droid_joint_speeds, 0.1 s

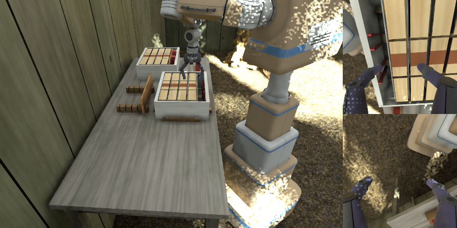R joints 108 46 -117 119 -72 4 53, 341 -311 234, 0 0 -100, -30 95 0, 111, tips 0 -64 147, 0 63 147. L joints 99 42 -122 114 -63 -5 31, 342 293 168, 1 0 -100, 61 79 1, 70, tips 0 43 146, 0 -43 147. Torso joints 632. Base. Camera -582 950 728, 71 -39 -58, -51 -86 -4

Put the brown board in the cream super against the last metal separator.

[-0.01, 0.02, -0.01, -0.04, 0.01, 0.00, -0.05, 0.13, 0.000, 0.000, 0.000, 0.000, 0.000, 0.000, 0.00, -0.04, 0.01, -0.02, -0.01, 0.01, 0.02, 0.45, 0.000, 0.000, 0.000, 0.000, 0.000, 0.000, 0.000, -0.080, 0.186, -0.23]
